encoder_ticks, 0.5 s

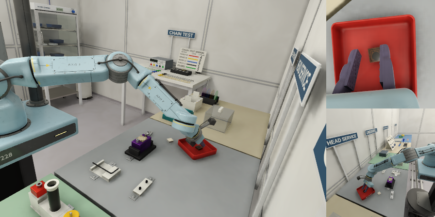R joints -57 80 -49 66 -51 -58 -80, 638 495 36, 27 63 -73, 91 -40 -1, 32. Torso joints 577. Camera 824 -240 498, -44 81 -39, 85 51 10
1396,2961,1495,2802,1469,1388,1138,32,577

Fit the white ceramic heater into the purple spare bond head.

1268,2848,1469,3073,1512,1381,1067,35,576
